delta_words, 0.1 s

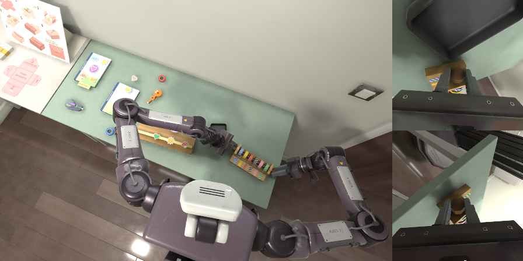R 385 1106 160, -75 65 -13, -42 -61 -67, 26. L 189 1106 281, 64 77 -5, 50 -36 79, 29. Base. Camera 1151, 1 95 32, 100 -1 0

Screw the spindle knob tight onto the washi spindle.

R down 1 away 1 tipnear 7 tipleft 4 close 9 L down 1 tipaway 5 cw 1 tipright 3 close 9 B500500500
